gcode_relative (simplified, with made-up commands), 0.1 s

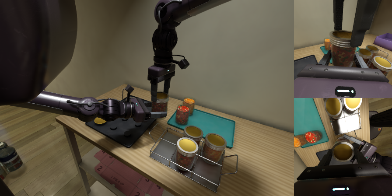R 286 -372 217, 0 0 -100, -59 81 0, 70. L 285 -375 148, 12 -98 -17, -99 -12 0, 69. Base. Camera -192 -202 476, 85 -21 -48, -22 -98 3

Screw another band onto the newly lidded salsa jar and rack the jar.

T1 G91 G1 X0.1 Y0.0 Z0.0 A-0.1 B0.2 C-12.2 S62.3
T2 G91 G1 X0.0 Y0.0 Z0.0 A0.0 B0.0 C0.0 S56.5
